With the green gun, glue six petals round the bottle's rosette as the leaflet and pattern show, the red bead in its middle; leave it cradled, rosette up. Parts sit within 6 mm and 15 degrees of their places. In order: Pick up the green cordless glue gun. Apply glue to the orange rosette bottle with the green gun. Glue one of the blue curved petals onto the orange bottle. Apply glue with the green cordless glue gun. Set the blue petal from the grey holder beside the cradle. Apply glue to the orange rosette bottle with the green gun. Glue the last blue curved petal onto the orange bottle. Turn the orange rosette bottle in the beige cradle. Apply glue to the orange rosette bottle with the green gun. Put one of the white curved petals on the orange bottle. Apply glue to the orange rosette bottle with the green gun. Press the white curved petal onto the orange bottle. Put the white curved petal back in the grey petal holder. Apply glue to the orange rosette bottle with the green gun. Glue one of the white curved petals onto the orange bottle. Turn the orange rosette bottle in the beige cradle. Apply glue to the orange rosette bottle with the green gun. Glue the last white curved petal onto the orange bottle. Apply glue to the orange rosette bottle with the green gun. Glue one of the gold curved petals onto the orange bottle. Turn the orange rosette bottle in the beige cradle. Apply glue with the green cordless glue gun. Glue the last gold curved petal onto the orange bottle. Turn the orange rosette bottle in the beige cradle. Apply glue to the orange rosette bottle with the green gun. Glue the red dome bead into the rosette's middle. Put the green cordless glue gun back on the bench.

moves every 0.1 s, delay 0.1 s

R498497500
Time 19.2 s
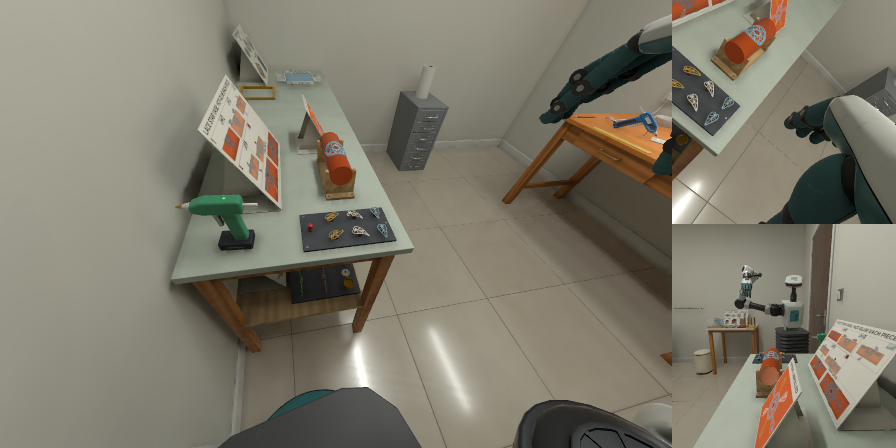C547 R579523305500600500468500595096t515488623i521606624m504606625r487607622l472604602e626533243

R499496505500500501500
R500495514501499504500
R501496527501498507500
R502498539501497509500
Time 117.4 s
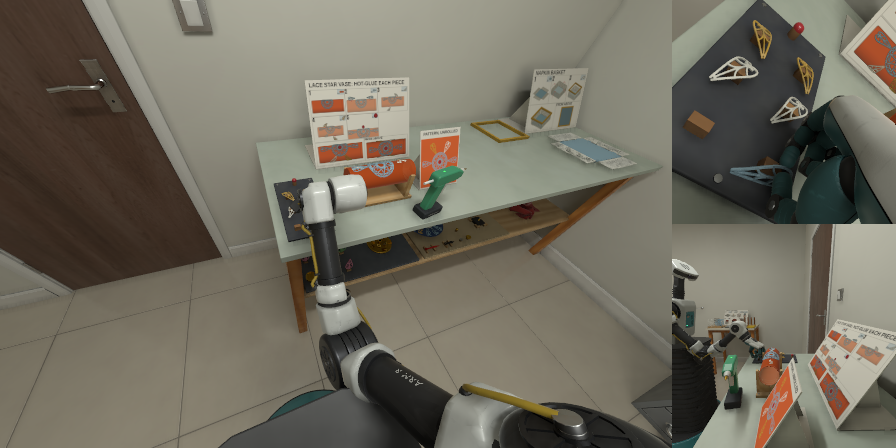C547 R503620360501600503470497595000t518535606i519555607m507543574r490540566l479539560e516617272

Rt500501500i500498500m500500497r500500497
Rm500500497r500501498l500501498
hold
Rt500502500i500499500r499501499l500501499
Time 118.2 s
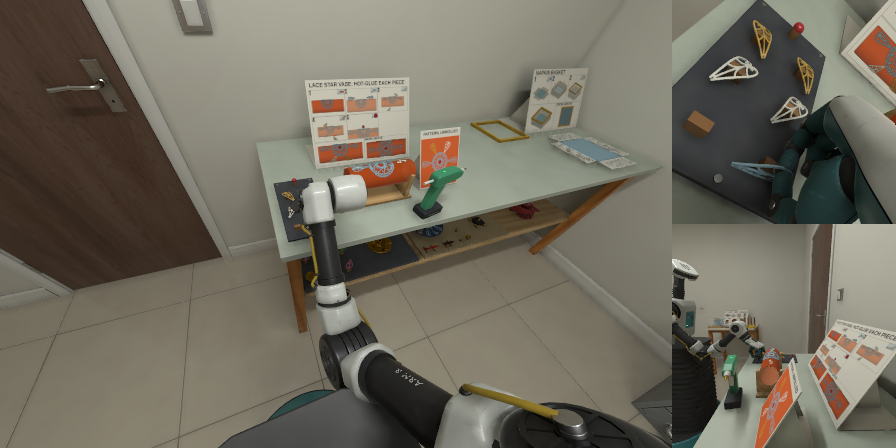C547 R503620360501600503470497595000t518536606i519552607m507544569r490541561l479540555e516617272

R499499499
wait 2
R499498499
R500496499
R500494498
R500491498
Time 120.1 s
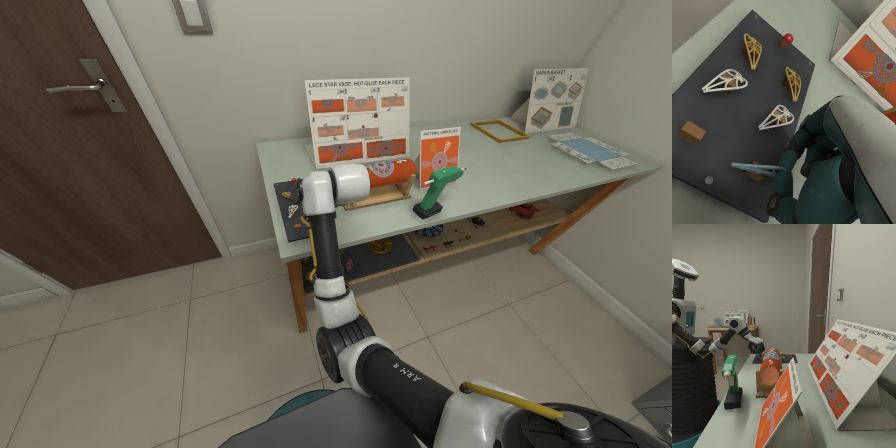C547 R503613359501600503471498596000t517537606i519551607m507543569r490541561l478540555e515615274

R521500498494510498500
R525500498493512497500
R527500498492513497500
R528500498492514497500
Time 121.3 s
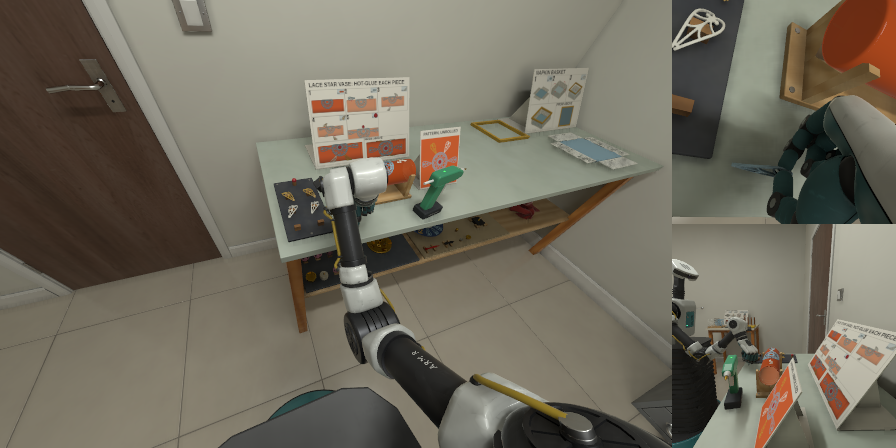C547 R525619356506598480507519598000t517537606i519551607m507543569r490541561l478540555e528616281

hold
R499500499
hold
hold
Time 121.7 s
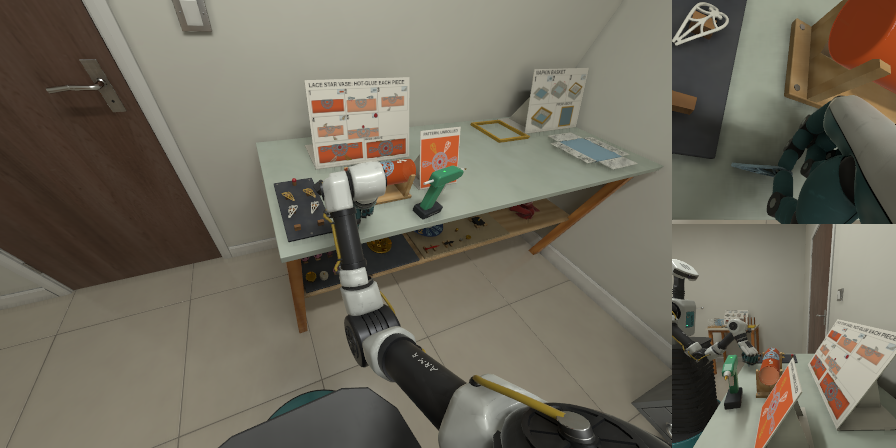C547 R525621356506598480507519598000t517537606i519551607m507543569r490541561l478540555e528616280

R500498499
hold
R500498500t500501500i500499500
R499498501500501499500t501500500i500499500
R499498503t500498500i500502500
R499498504t500495501i500504500
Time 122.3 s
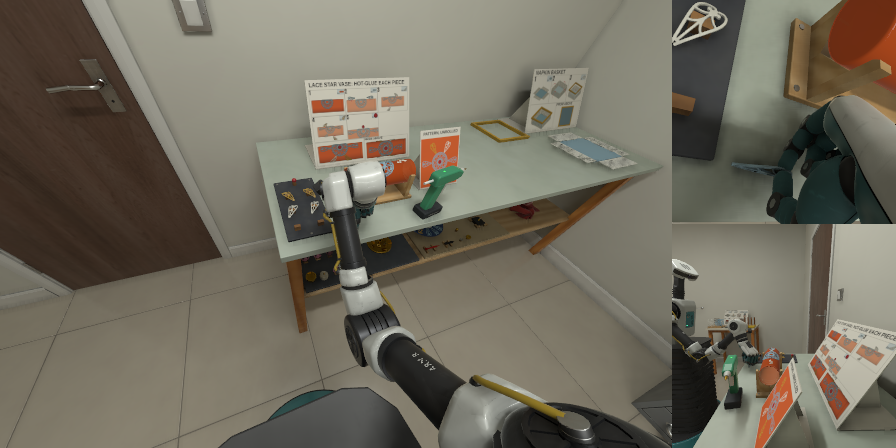C547 R525621357507598480508519598000t518537606i519551608m507543569r490541561l478540555e528616280

R499498504t500492500i499512500m500500501r500500501l500500501
R499498504t500494501m500500502r500500502l500500502
R499498503t500499499i499507500m500500504
Rt500501500m499500504r500500502
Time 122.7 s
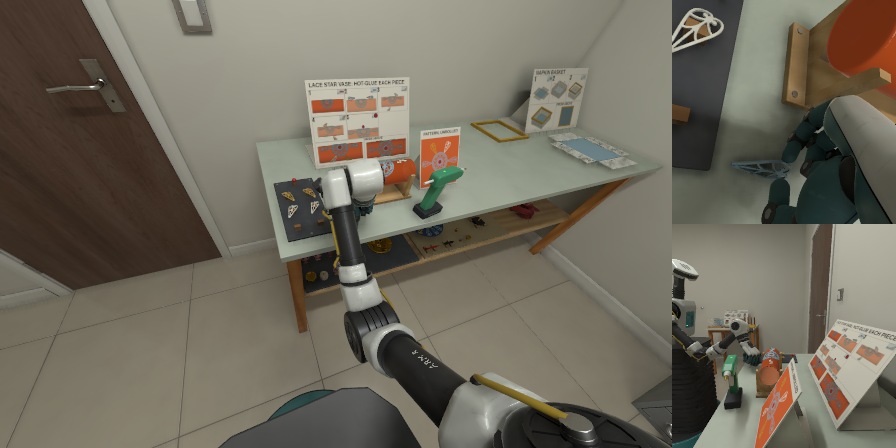C547 R525621359507598480508519598008t517530607i518563608m507543571r490541562l478540556e528615282

Rr500500502l501500502
Rm500500502r500500502
Rr500500502
Rr500500502l500500501
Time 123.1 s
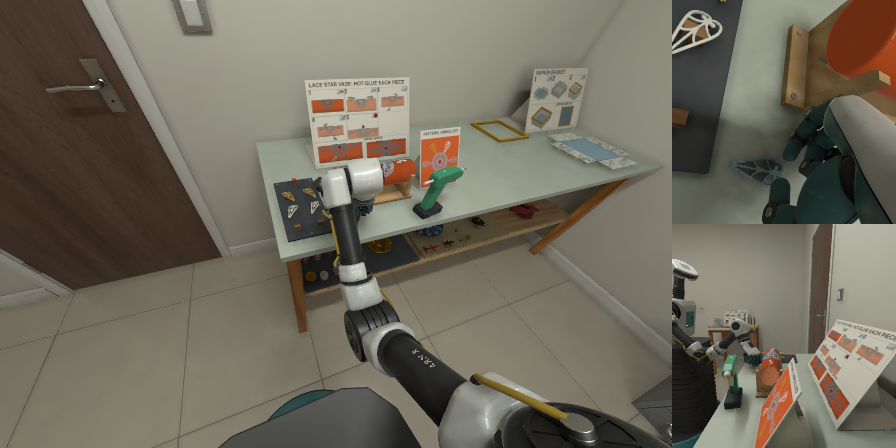C547 R525621359507598480508519598007t518531607i518563608m506543574r490541564l479540558e528615282

hold
Rl500499501
R499496498
R500493498
R500489497
R501487497
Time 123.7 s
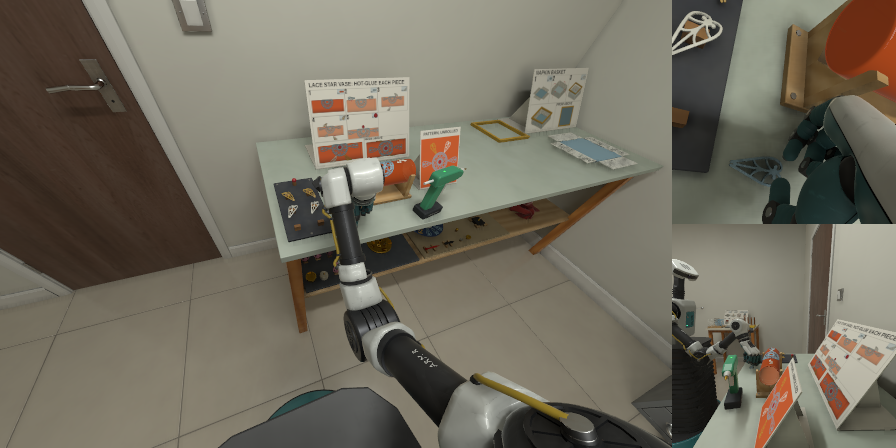C547 R525620359507598480508519598007t518531607i518563608m507543574r490541566l478539560e528615282

R500488497
R500491497
R500494498
hold
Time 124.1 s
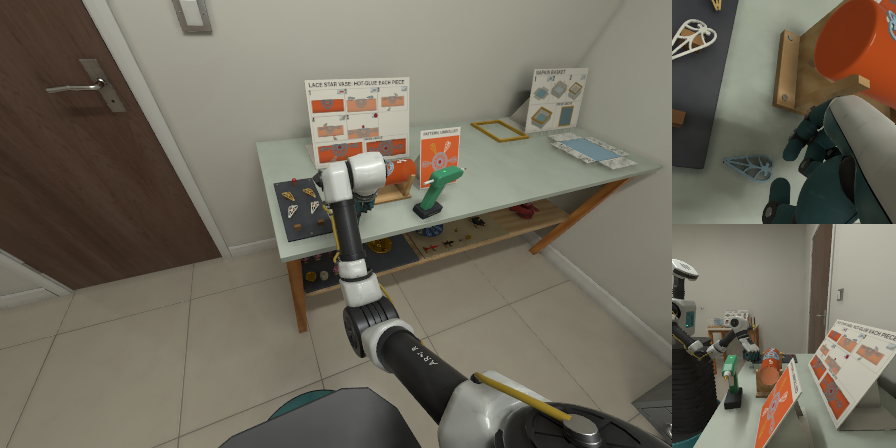C547 R525616358507598480508519598007t518531607i518563608m507543574r490541566l478539560e527613283

hold
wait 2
Rt500497504i499504506m499500504r500499501
Rt500486514i499517516m499503521r500498512l501499504
Rt501470517i498531516m498525542r498509538l501501526
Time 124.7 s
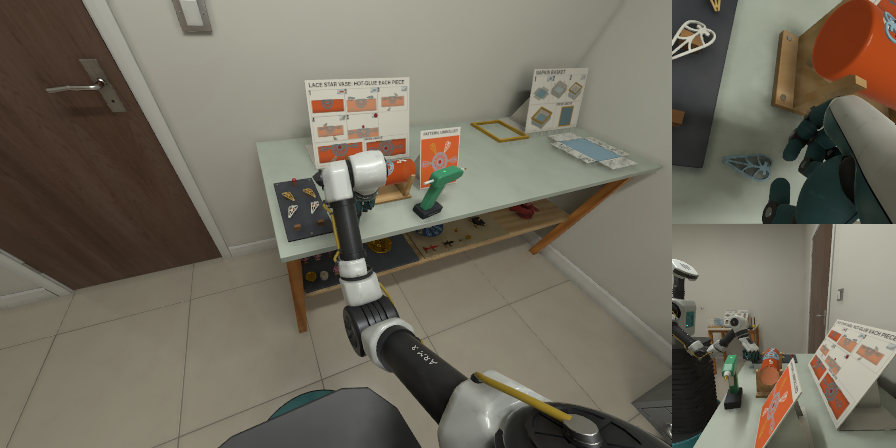C547 R525616358507598480508519598008t518530607i518564609m506543575r490540566l478539560e527613283

Rt499466512i502533509m498549544r496541553l497524546
Rt499473503i505524501m499557528r496567540l492559539
Rt497486499m500534509r498551517l492562516
Rt498493498m500519500r502527501l496537498
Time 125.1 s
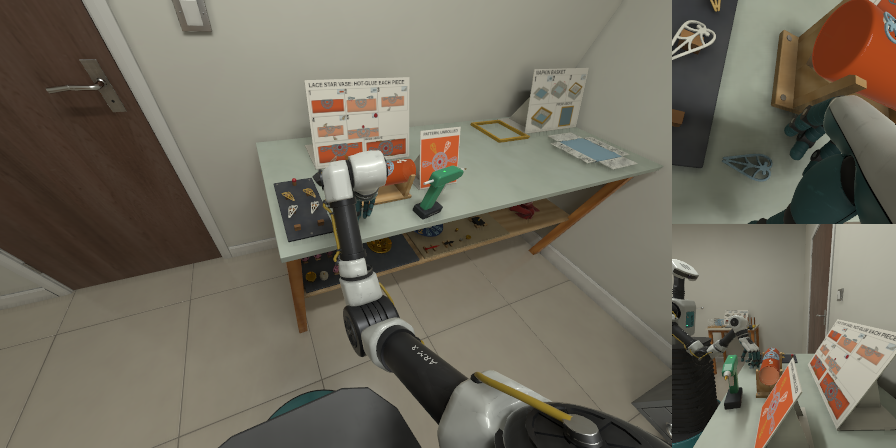C547 R525616358507598480508519598084t517495624i519602625m504587625r486576622l475562607e527613283

Rt499496499r502510498l500513495
Rl501506497
Rt500499500m500502500r500504499
Rt500504501i500498500m500497500r500498500l500498501
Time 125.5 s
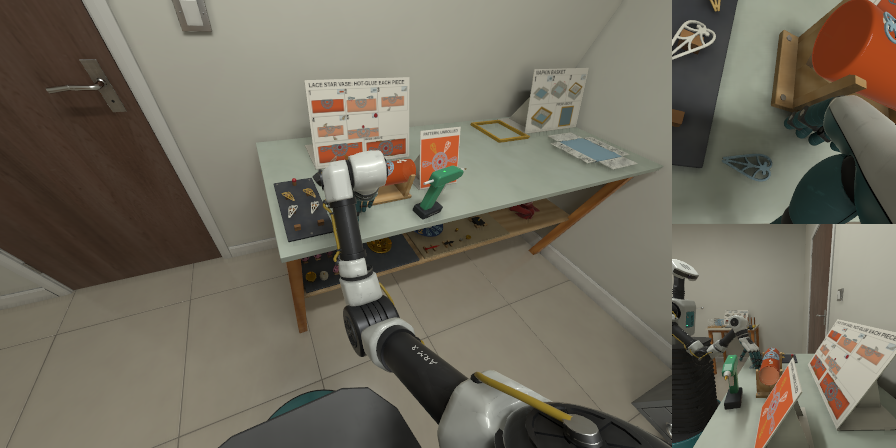C547 R525616358507598480508519598096t515488623i521605624m504606625r488605622l472602604e527613283

R504493499503504502500t500511502i500488501m500487500r500488500l500491505
R511486499508509504500i500487501
R525474499515519507500i500494500m500495500r500490500l500496502
R537462498523528510500t500504500i500497500m500496500l500498501
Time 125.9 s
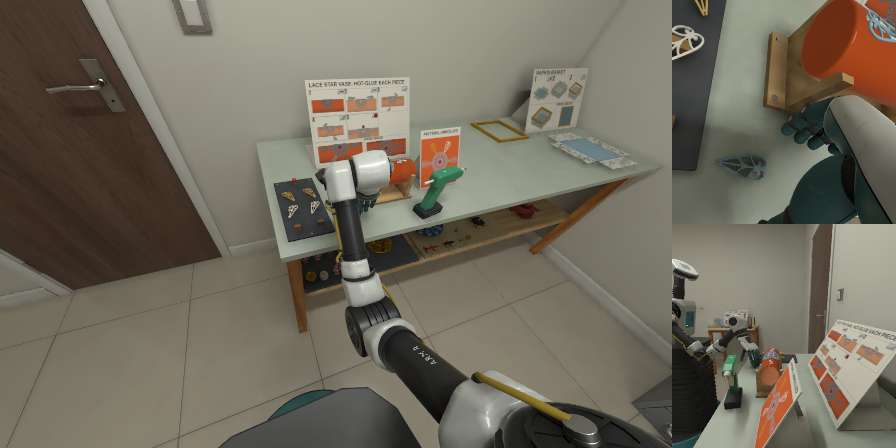C547 R527614359503599484513515598084t515496625i521595625m504595625r488596622l472595607e529614283

R547452497529535513500t499503500
R549448495531537515500t500503500i500498500
R550451494531536518500t500502500i500498500
R550456494530534520500t500499500i500499500
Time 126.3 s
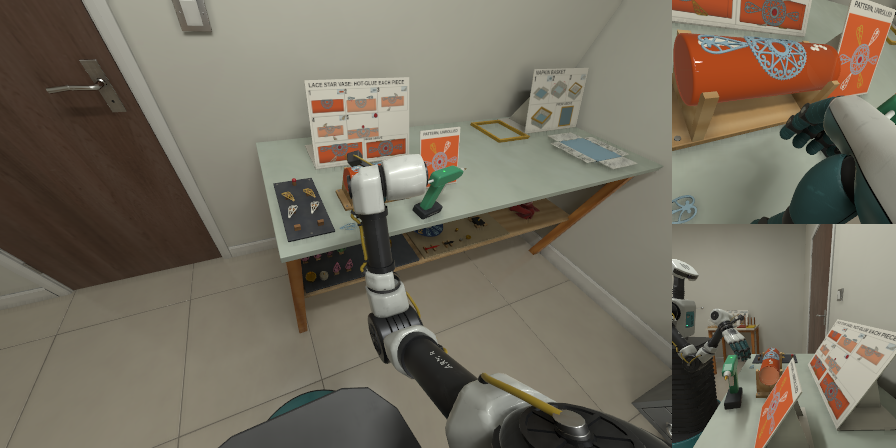C547 R543597359489597522553487584076t515501625i521592625m504592625r488592622l472593608e542618281

R548472497528530520500t500502500i500498500m500499500
R547488500526526519500t500499500i500501500m500500501
R544503506524522519500t500502500i500499500m500499500
R542511512523518519500t500501500i500501500m500501500
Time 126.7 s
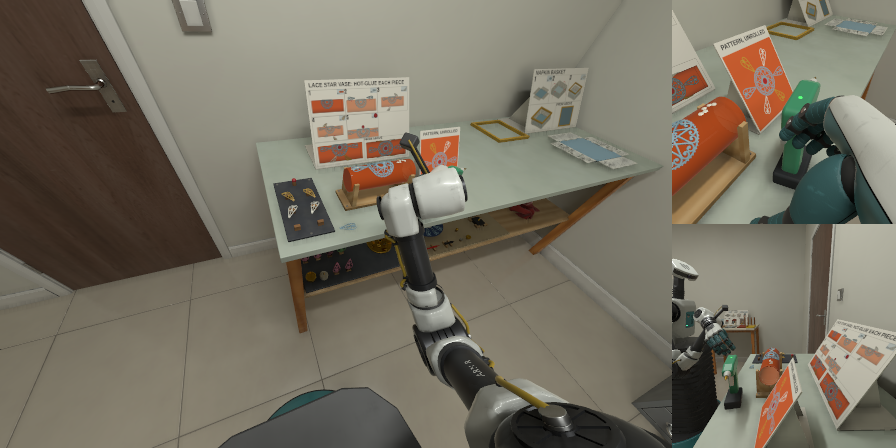C547 R563585360484576563586480546074t515502625i521590625m504591625r488592622l472593608e568619274

R541514517522515519500m500500499
R541515520521513519500
R536515518518510517500
R529517515514507513500
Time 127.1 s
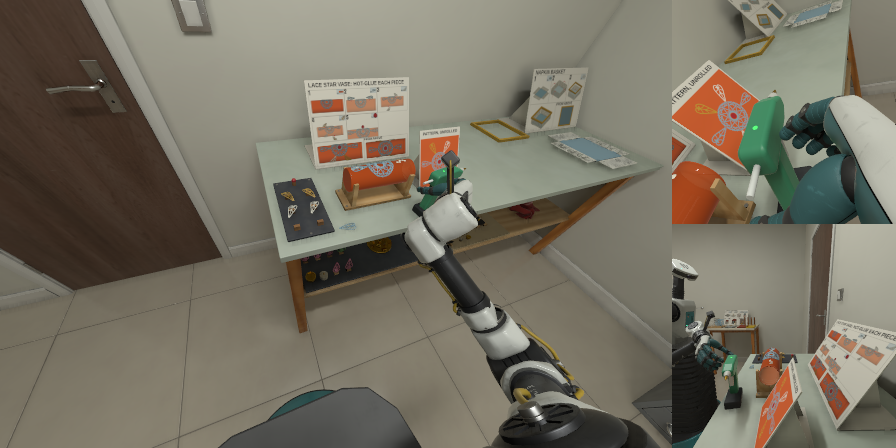C547 R580589367485548586597493521074t515503625i521591625m504591625r488592622l472593608e597609261

R518515508509504508500m500500501
R508512503504502504500
R502507500
hold
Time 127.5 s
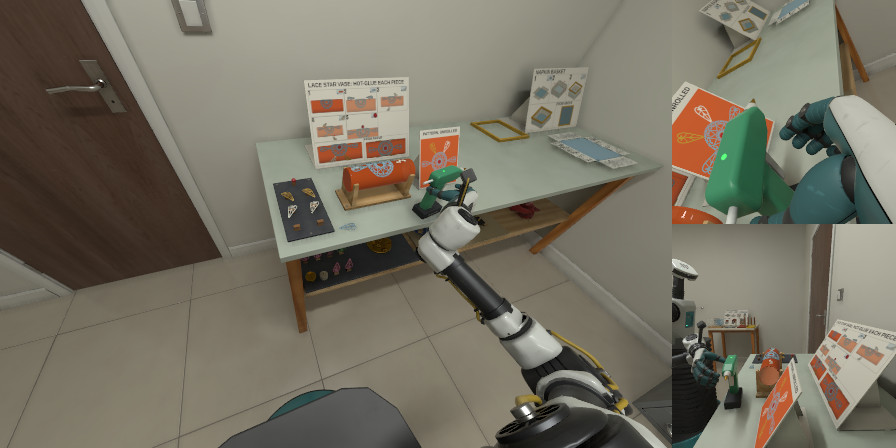C547 R588595372485534593599503515074t515503625i521591625m504591625r488592622l472593608e604604256

hold
hold
R501499502500497500500
R503500505500493500500
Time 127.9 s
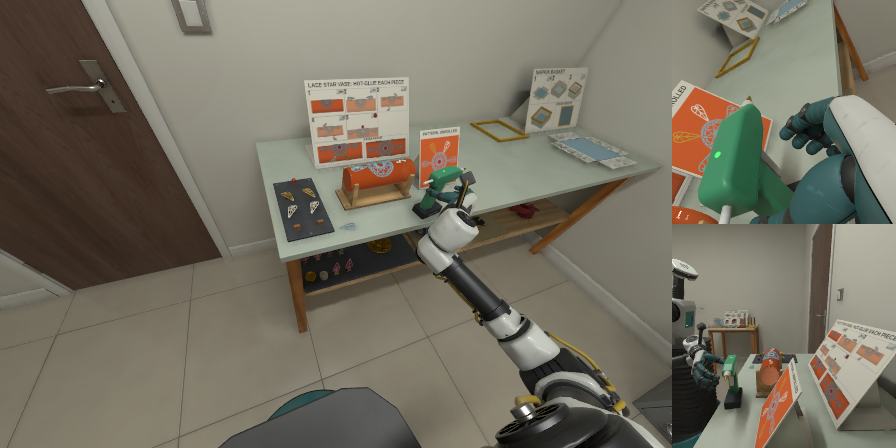C547 R588597372485534593599503514074t515503625i521591625m504591626r488592622l472593608e603605256

R504501508500490500500
R503503511500489501500
R500503514500492500500
R497504515
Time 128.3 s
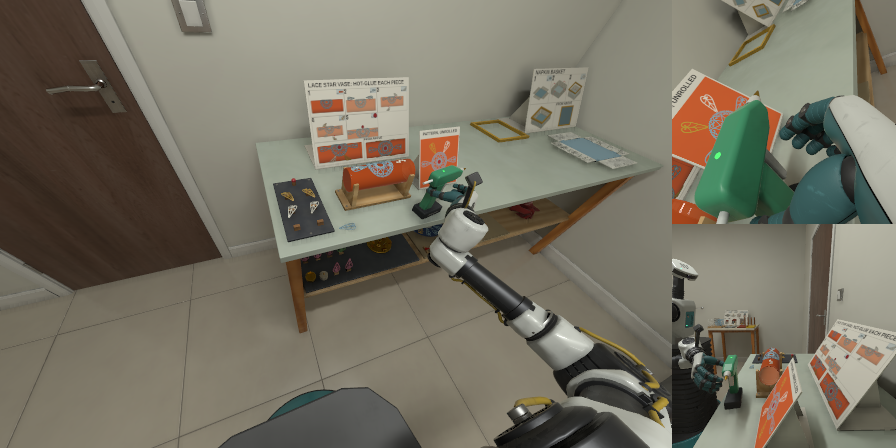C547 R589598375474534591597504526074t515503625i521591625m504591626r488592622l472593608e612594255

R494503512
R495502509
R497499504
R499498501
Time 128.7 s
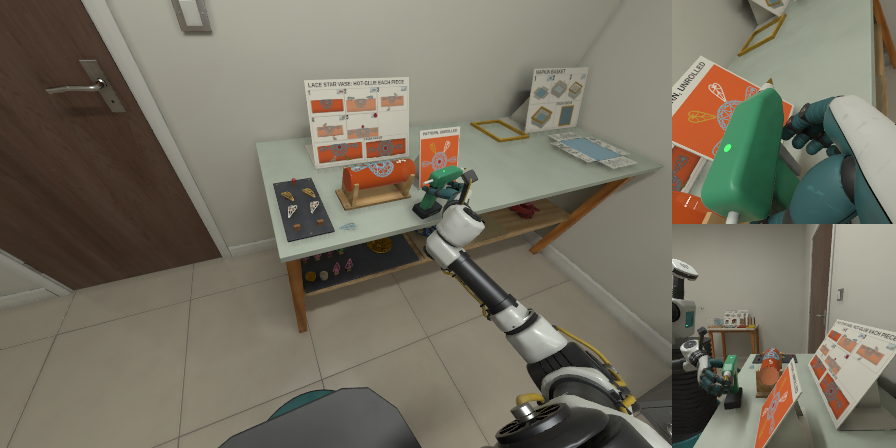C547 R588600380472534590596504529074t515503625i521591625m504591626r488592622l472593608e605603257

hold
Rt500503500i500495500m500495500r500495500l500496501
hold
Rt500503500i500495500m500495500r500495500l500495501
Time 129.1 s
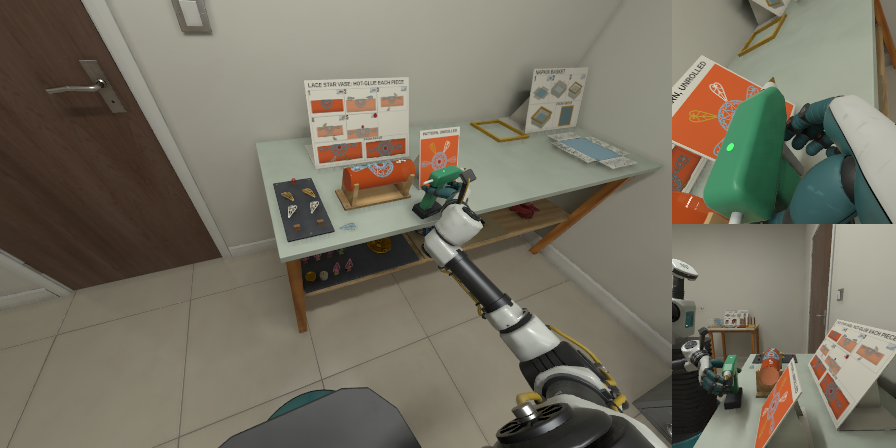C547 R588600381472534590596503529070t515504625i521589625m504589626r488590622l472591609e604604258

Rt500503500i500495500m500495500r500495500l500494500
Rt500500499i500495500m500495500r500495500l500494500
Rt500498500i500495500m500495500r500495500l500495500
Ri500495500m500495500r500495500l500494500
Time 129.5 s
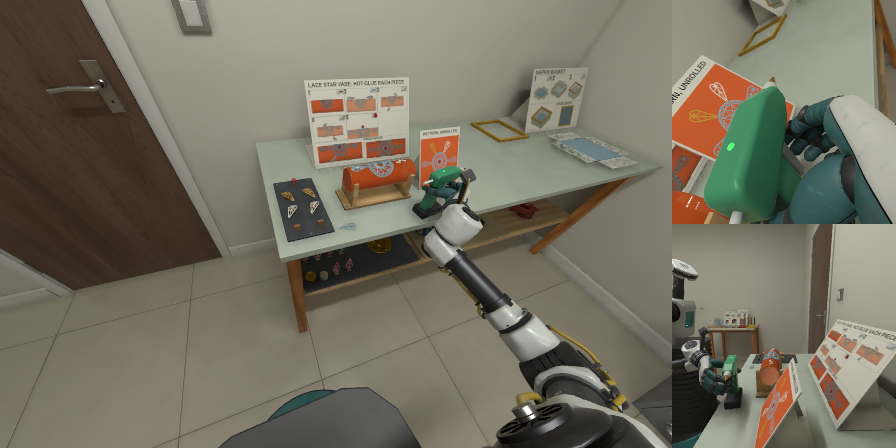C547 R588600381472534590596503529062t515505624i521582625m504583626r488583622l472583609e604604258

Ri500495500m500494499r500495500l500494500
Ri500495500m500494500r499495500l500495500
Ri500495500m500495500r499495500l500494500
Ri500495500m500495500r500495500l500494500
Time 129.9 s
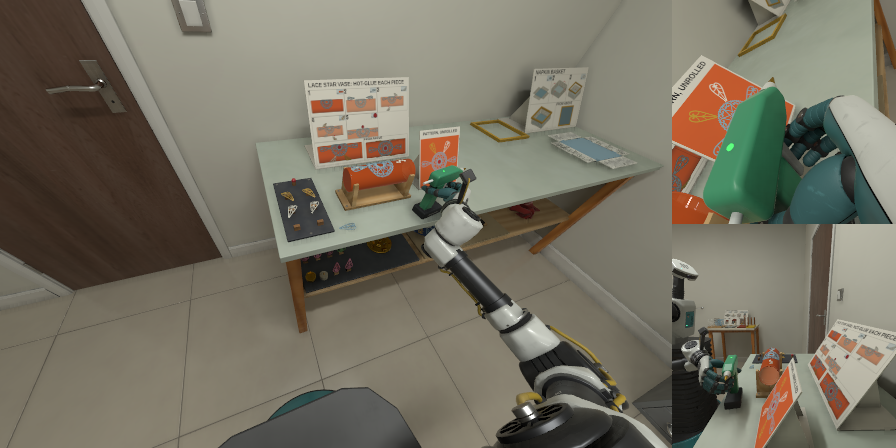C547 R588600381472534590596504529058t515503625i521576625m504576625r487577622l472576609e604604258

Ri500495500m500495500r500495500l500495500
Ri500495500m500498500r500495500l500495500
Rt500504500i500499500r500495500l500499500
Rt500505500m500500499
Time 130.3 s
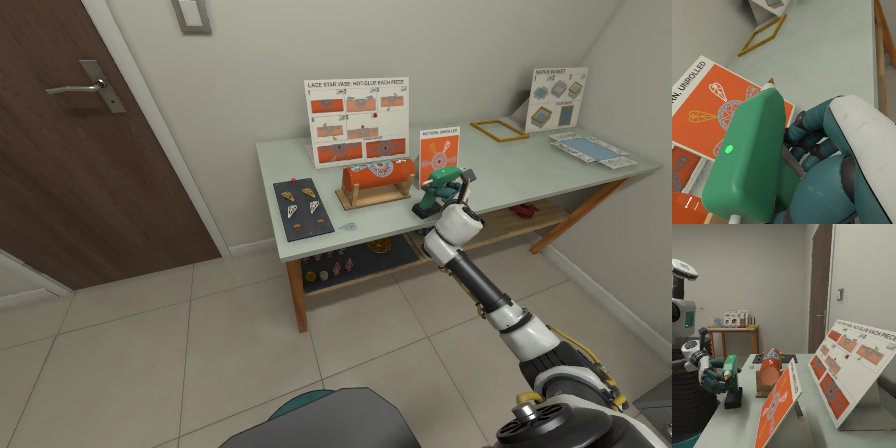C547 R588600381472534590596504529054t515503625i521572626m504572626r487571622l472570609e604604258

Rt500506500i500498499m500498499r500496500l500499500
Ri500496499m500497499r500499500
Rr500499500l500498500
Rm500498500r500498499
Ri500498500
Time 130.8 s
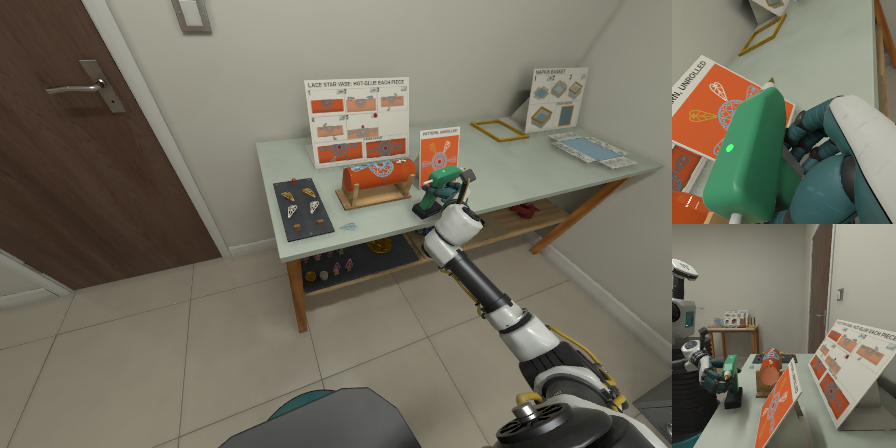C547 R588600381472534590596504529051t515505624i521571625m504571625r487568622l472568609e604604258

Rr500499500
hold
hold
R500497498
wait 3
R499495499
R499492499
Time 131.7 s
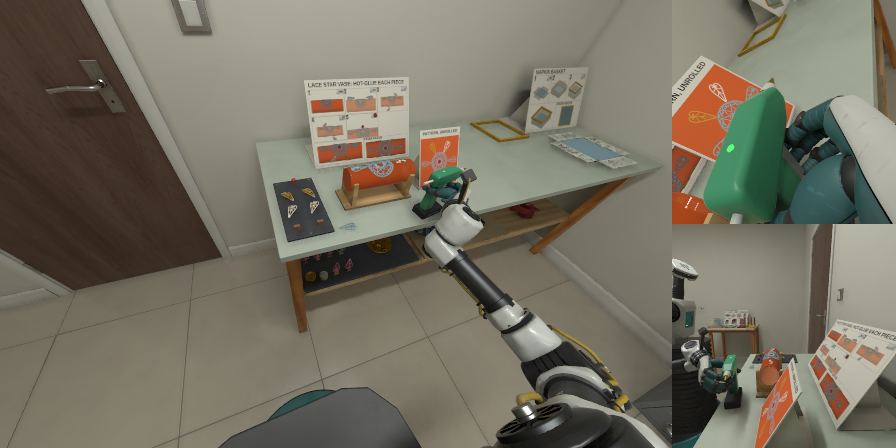C547 R588600381472534590596504529051t515505624i521571625m504571625r487568622l472568609e604603258

R498485499
R497478498500499501500r501498499
R491474499497495502500
R483474499494492503500
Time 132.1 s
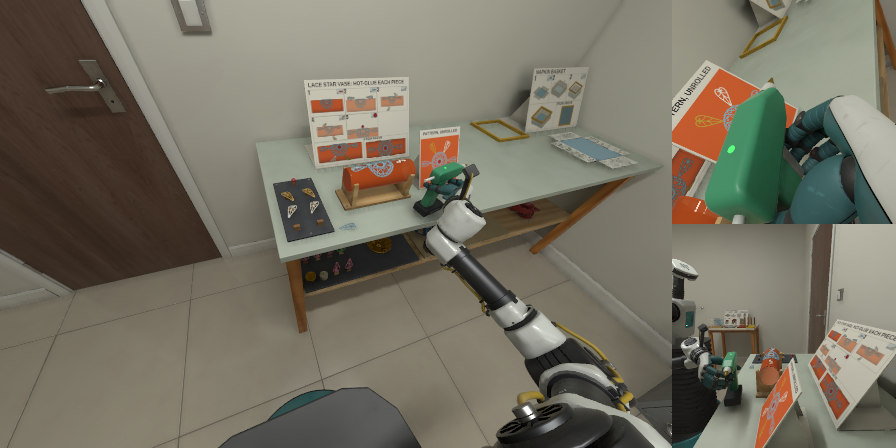C547 R588596381471534590596504529051t514505624i521571625m504571625r487568622l472568609e606601259

R471477500491487506500
R462482501488482508500
R457486501487479510500
R456487501487477511500
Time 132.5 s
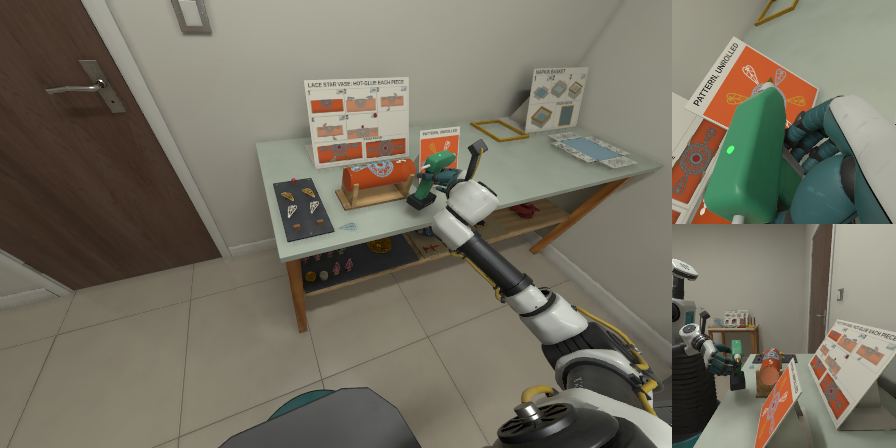C547 R577588381454541579589515543050t514505624i521570625m504571625r488568622l472568609e610593263

R458489500489477511500
R461490500491477511500t502504500r500499500
R469496499494481510500
R478502499496486509500
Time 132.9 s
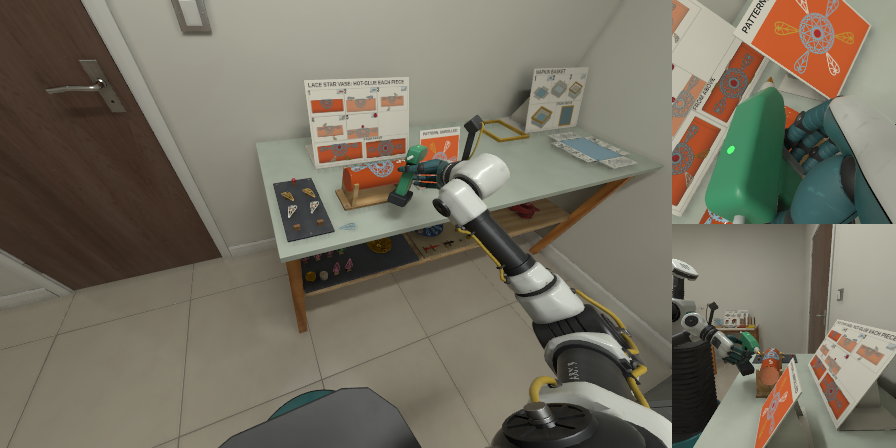C547 R560585381427542554568535564050t514505624i521570625m504571625r488568622l472568609e607591270

R488507498498492505500
R495507498499496502500
R499504499
hold
